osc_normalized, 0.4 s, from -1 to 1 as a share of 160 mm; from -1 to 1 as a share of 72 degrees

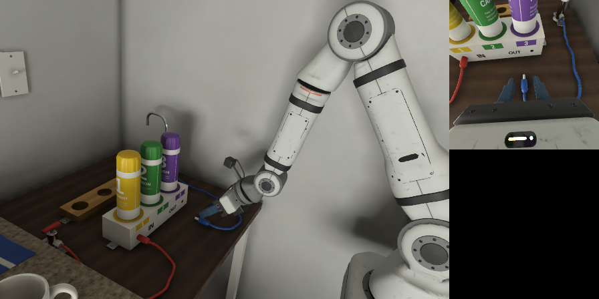R 557 -68 52, 71 0 -71, -1 -100 -1, 39. Base. Camera 254 598 562, 35 -85 -40, -89 -43 13

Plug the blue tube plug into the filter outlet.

[0.004, -0.001, -0.038, 0.000, 0.000, -0.006, 0.29, 0.000, 0.000, 0.000]
